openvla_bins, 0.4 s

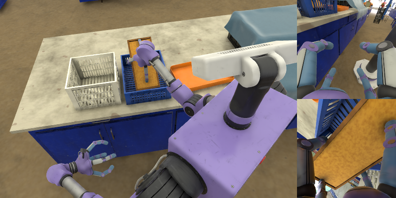R -37 -259 1359, -9 2 100, -98 17 -9, 157, tips 0 -89 179, 140 -1 163, 2 88 179, -136 1 166. L -230 321 1142, 82 -18 55, 52 -19 -83, 117, tips 0 68 179, 68 0 179, 0 -68 179, -68 0 179. Camera 1854, -5 -66 -75

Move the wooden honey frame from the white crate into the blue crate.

131 157 146 73 140 128 186 128 128 128 128 128 128 126 128 128 128 128 128 128 128 128 128 128 128 153 128 128 128 128 128 128 128 128 128 128 128 128
